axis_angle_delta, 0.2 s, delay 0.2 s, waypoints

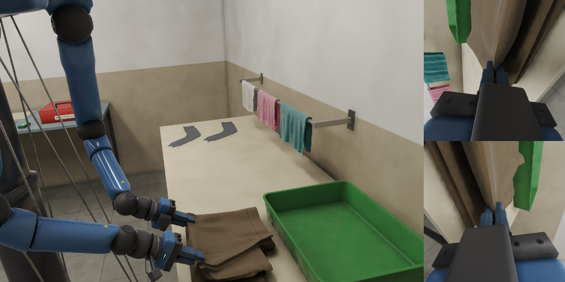R 429 -73 70, 84 21 -50, 48 12 87, 9. L 387 104 71, 85 20 -49, -48 -12 -87, 8. Base. Camera 534 -778 702, -6 93 -36, 100 3 -7

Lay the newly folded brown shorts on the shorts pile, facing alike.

right position: -0.6 -0.1 -0.8; rotation: 0.20 -0.98 0.00 2.0; gripper: 0.5
left position: -0.6 0.0 -0.7; rotation: 0.25 -0.97 0.04 1.4; gripper: 0.5
base: 0.0 0.0 0.0
